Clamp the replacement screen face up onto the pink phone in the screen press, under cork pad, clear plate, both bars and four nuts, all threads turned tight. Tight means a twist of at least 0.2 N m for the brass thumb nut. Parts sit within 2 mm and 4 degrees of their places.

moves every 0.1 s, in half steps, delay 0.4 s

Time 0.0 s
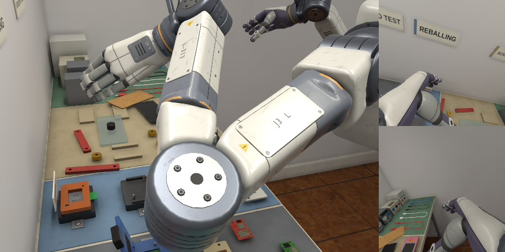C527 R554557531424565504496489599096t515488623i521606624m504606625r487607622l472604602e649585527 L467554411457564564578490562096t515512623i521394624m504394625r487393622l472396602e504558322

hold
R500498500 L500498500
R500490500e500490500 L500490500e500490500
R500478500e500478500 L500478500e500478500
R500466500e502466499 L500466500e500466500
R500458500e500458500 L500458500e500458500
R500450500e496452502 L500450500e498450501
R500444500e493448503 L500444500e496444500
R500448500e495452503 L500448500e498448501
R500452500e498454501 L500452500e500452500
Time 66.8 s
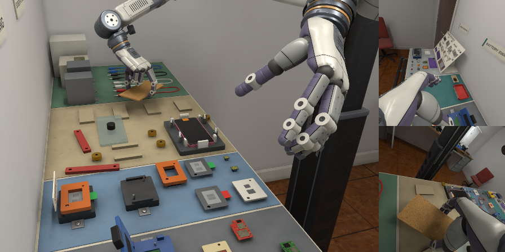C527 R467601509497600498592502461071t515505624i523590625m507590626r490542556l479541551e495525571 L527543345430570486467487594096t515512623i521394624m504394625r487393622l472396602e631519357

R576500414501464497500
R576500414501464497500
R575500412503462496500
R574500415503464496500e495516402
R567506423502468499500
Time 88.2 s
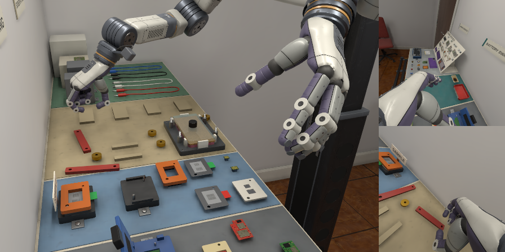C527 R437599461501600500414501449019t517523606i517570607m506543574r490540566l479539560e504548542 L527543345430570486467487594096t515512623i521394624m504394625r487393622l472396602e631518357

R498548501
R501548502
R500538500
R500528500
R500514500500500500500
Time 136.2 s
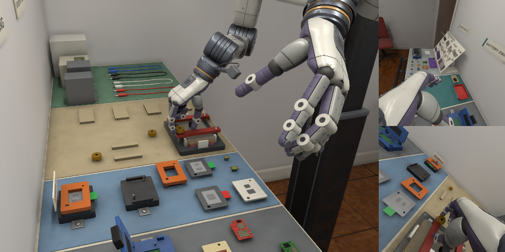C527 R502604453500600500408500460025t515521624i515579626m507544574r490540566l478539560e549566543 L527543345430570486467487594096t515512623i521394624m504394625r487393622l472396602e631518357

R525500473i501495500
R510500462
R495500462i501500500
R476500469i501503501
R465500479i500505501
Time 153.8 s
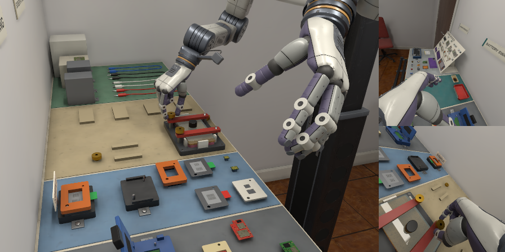C527 R493604472500600500421500439013t516528624i515567626m507545563r490543556l478542551e543559565 L527543345430570486467487594096t515512623i521394624m504394625r487393622l472396602e631519357

Rm499500504r500499505l500500503
Rm500500502r500500502l500500502
Rm500500502r500500502l501499502
Rm500500501l501500501
R502500504l501500501
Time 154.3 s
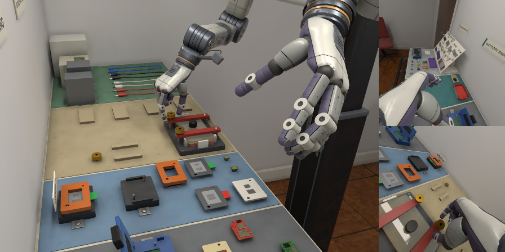C527 R493604472500600501421500439022t516521624i515573626m506544571r490541563l478540557e543559565 L527543345430570486467487594096t515512623i521394624m504394625r487393622l472396602e631519357

R508500521l500500501
R515500540
R519500544
R524500535i500497499
R530502521i500492499
R535502508i501491499
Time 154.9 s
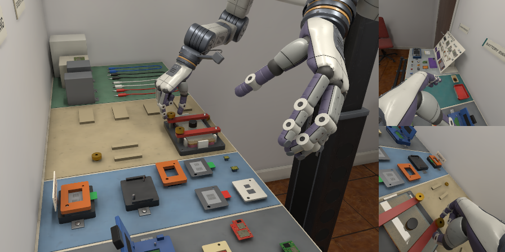C527 R494604474500600500421500439022t516521624i515573626m506543574r490540566l479539560e543559566 L527543345430570486467487594096t515512623i521394624m504394625r487393622l472396602e631519357

R535500490i501491499
R530500474i502493499
R516500464
R498502463i501500500
R482502467i499503501
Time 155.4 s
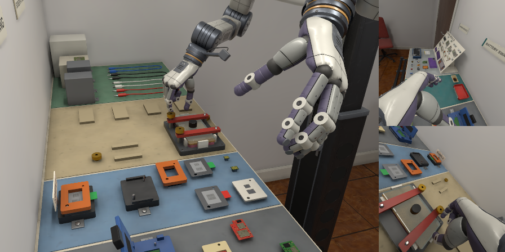C527 R499604481500600501420500440022t515521624i514573625m506543574r490540566l479539560e548555573 L527543345430570486467487594096t515512623i521394624m504394625r487393622l472396602e631519357

R473502475i499504501
R469500495i499505501
R469500515i499506500
R475500530i498505500
R482502540i498502500
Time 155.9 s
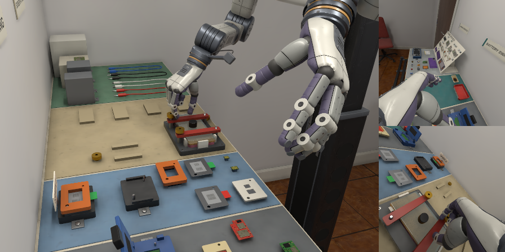C527 R500604473500600501421500439020t515521624i516568625m506543574r490540566l479539560e549559567 L527543345430570486467487594096t515512623i521394624m504394625r487393622l472396602e631519357

R499502540i498497500
R517500534i499494500
R527500520i500492499
R534500506i501491499
R535500490i502491499
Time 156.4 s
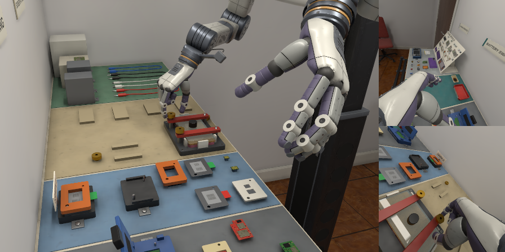C527 R495604477500600500421500439025t516521624i514579626m506544574r490540566l479539560e545558568 L527543345430570486467487594096t515512623i521394624m504394625r487393622l472396602e632519357

R531500476i502492499
R517502465
R501502462i500500501
R483500466i500502501
R471500476i499504501
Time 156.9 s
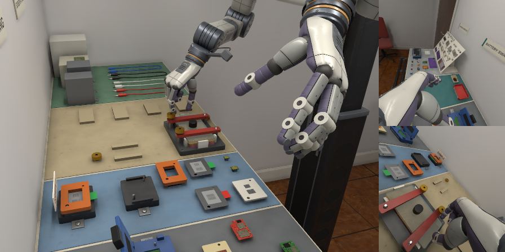C527 R500604480500600501420500440020t515521624i515570625m506543574r490540566l479539560e549556573 L527542345430570486467487594096t515512623i521394624m504394625r487393622l472396602e631518357

R467500496i499504500
R472502516i499505500
R477500531
R484502541i498502500
R499502540i498496500e498480537
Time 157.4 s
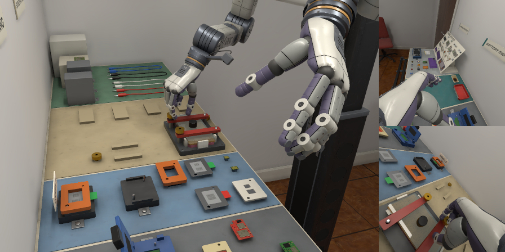C527 R499604472500600501421500439020t515521624i516569625m506543574r490540566l479539560e548560565 L527543345430570486467487594096t515512623i521394624m504394625r487393622l472396602e631519357

R515502535i499493500e506482535
R528500522i501492500e514488524
R535500508i501492499e521498512
R535500490i502492499e521504497
R530500474i502493499e515512481
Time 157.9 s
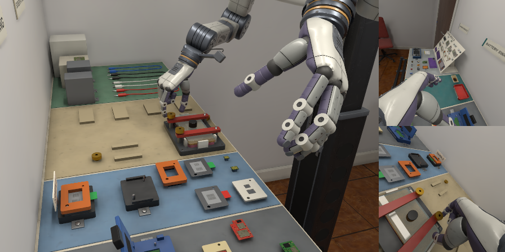C527 R495604479500600501421500439025t515521624i513579626m506543574r490540566l479539560e546557570 L527543345430570486467487594096t515512623i521394624m504394625r487393622l472396602e631518357

R518500464i501497500e508516470
R501502462
R483502468i500503501
R473502475i500504500
R469500495i499505500
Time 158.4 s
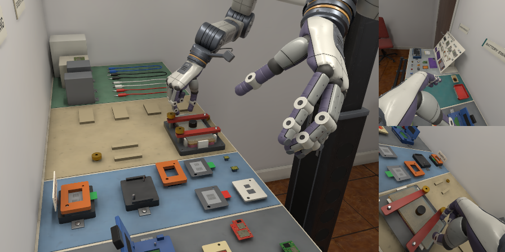C527 R502604478500600500420500439020t515521624i515568625m506543574r490540566l479539560e550557572 L527542345430570486467487594096t515512623i521394624m504394625r487393622l472396602e631518357

R471500514i499507501
R477500531i498506501
R482502542
R498502541
R516502532i499494499
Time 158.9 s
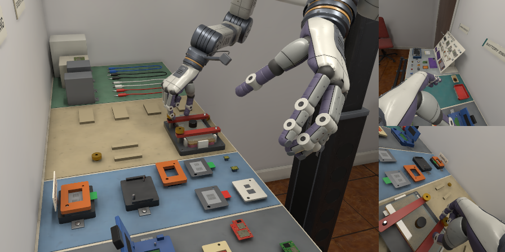C527 R498604472500600500421500439021t515521624i516570625m506544574r490540566l479539560e547560565 L527543345430570486467487594096t515512623i521394624m504394625r487393622l472396602e631519357

R529500519i500493499
R535500508i501492499
R535500490i502491499
R533500475
R518500464i501496500
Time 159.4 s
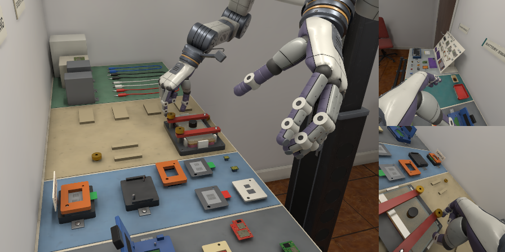C527 R496604480500600500421500439025t515521624i513578626m506543574r490540566l479539560e546557571 L527543345430570486467487594096t515512623i521394624m504394625r487393622l472396602e631519357

R501502462i500501501
R482502467i500503501
R471500476
R469500495i500504500
R472500516i499505500
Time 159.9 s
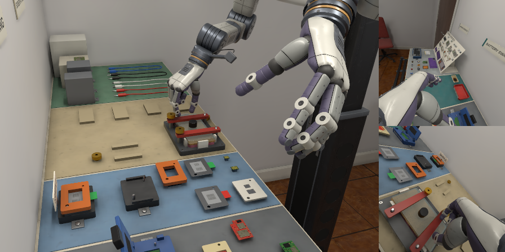C527 R502604476500600500421500439019t515521624i515568624m506543574r490540566l479539560e551558570 L527543345430570486467487594096t515512623i521394624m504394625r487393622l472396602e631519357

R477500531500500500500i498505501
R484500541i498502500
R499502540i498497500
R515502535i499493499
R527502520i500492499
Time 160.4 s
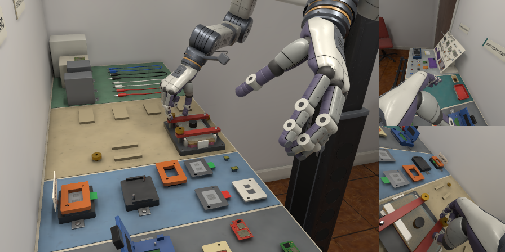C527 R496604473500600500421500439023t515521624i516575626m506544574r490540566l479539560e547560565 L527543345430570486467487594096t515512623i521394624m504394625r487393622l472396602e631519357

R536500505i501492499
R535500490i501492499
R533500475i502493500
R517502465
R500502462e489516468
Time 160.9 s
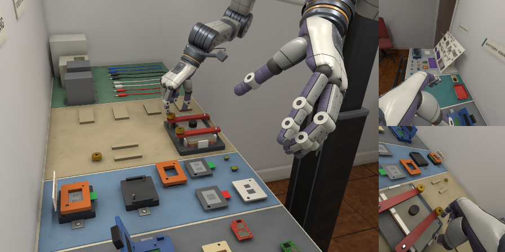C527 R497604481500600500421500439024t515521624i514576625m506543574r490540566l479539560e548556572 L527542345430570486467487594096t515512623i521394624m504394625r487393622l472396602e631519357

R482500467i500502500e478512468
R473500475i499503500e474508475
R469500495i499504500
R470500512i499505501
R468498511i499505501
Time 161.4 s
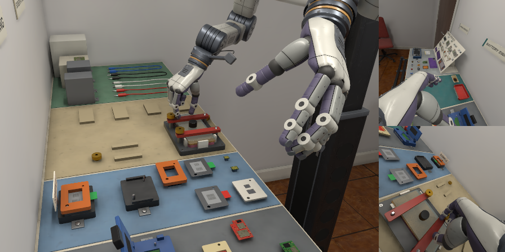C527 R501604474500600500421500439020t515521624i516567625m506543574r490540566l479539560e551559568 L527543345430570486467487594096t515512623i521394624m504394625r487393622l472396602e631519357

R466498503i498503500
R476498496
Ri500499500
hold
hold
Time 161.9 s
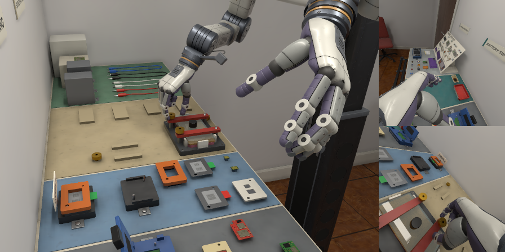C527 R494604473500600500421500439023t515521624i515574626m506544574r490540566l479539560e545559565 L527543345430570486467487594096t515512623i521394624m504394625r487393622l472396602e632518357

Ri500499500
R506500513
R515502531
R523502542
R525502539
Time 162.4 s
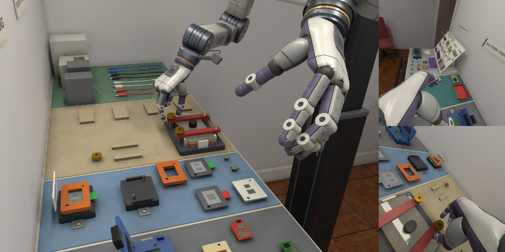C527 R492604472500600500421500439022t515521624i515573626m506544574r490540566l479539560e544559564 L527543345430570486467487594096t515512623i521394624m504394625r487393622l472396602e631518357

R528502526i500494499
R533502513i501490499
R537500498i502489499
R533500482i502491499
R525500468i502494499
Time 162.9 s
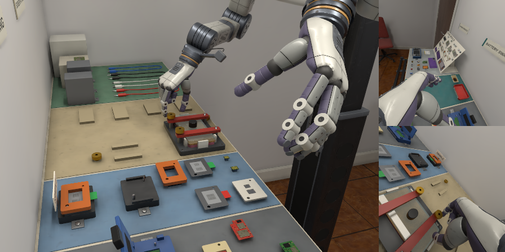C527 R496604479500600500421500439026t515521624i514580626m506544574r490540566l479539560e547557570 L527543345430570486467487594096t515512623i521394624m504394625r487393622l472396602e632518357

R505500464i501500500
R490500465i500503501
R477500471i499504501
R471500485
R470500506
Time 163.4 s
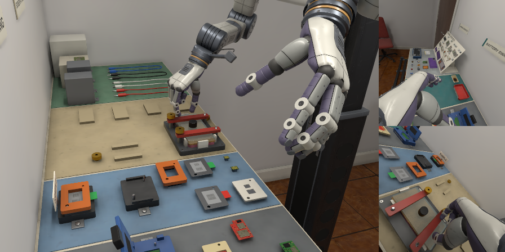C527 R502604477500600500421500439020t515521624i516568625m506543574r490540566l479539560e551557570 L527543345430570486467487594096t515512623i521394624m504394625r487393622l472396602e631518357

R475500521
R480500536
R491502542i498498499
R507502541i498493499
R523502529i499490499
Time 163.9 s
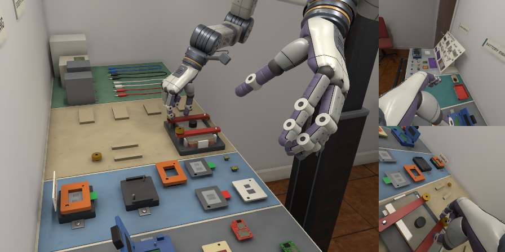C527 R497604472501600500421500439022t515521624i516573626m506544574r490540566l479539560e548560565 L527543345430570486467487594096t515512623i521394624m504394625r487393622l472396602e632518357

R534500515i501489499
R537500498i502490499
R533500482i501494499
R521502470e505512478
R506500466i500502500
